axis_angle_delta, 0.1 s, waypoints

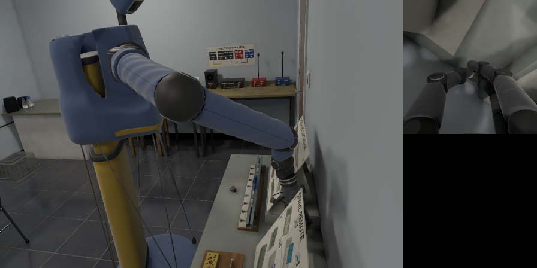R 645 -629 61, 22 -20 -96, -16 96 -24, 0, tips 0 -4 174, 15 4 176, -15 7 177. Base. Camera 273 -1456 798, 5 93 -37, 99 -9 -10

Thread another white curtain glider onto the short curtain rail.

position: -4.1 1.3 2.2; rotation: -0.28 0.26 0.92 23.0; thumb: 0.0 2.0 -1.2; index: 0.0 -1.6 -0.8; middle: 0.0 -1.9 -0.9
base: 0.0 0.0 0.0
